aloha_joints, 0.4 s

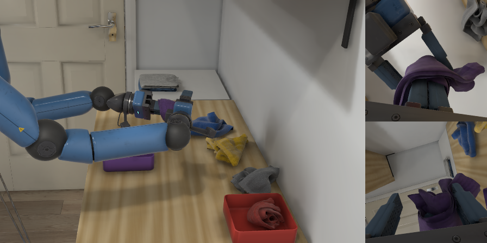R joints -12 33 59 84 -65 -171, 664 114 1039, 22 97 -8, -10 -6 -99, 80. L joints -9 -2 107 11 -20 39, 631 109 1031, 97 -23 -9, 8 65 -76, 6. Torso joints 707. Base. Camera 501 -1135 1590, 11 90 -43, 99 -11 3
[-0.165, -0.039, 1.864, 0.195, -0.350, 0.678, 0.07, -0.208, 0.571, 1.030, 1.465, -1.141, -2.983, 0.86, 0.707, 0.000, 0.000, 0.000]

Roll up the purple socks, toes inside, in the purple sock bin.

[-0.165, -0.039, 1.865, 0.195, -0.351, 0.679, 0.04, -0.208, 0.573, 1.012, 1.472, -1.139, -3.000, 0.80, 0.707, 0.000, 0.000, 0.000]
